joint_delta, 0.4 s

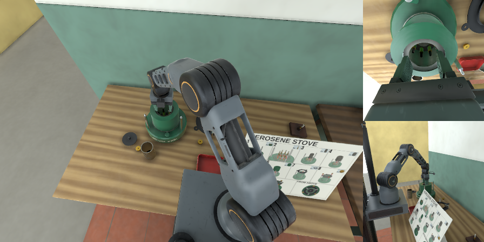R joints -40 46 86 0 49 35, 461 337 181, 0 -1 -100, 10 -100 1, 56. Torso joints 587. Base. Head 9 58. Camera 8 178 820, 52 8 -85, 16 -99 0

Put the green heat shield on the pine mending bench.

R500512499500488500516 B500500500
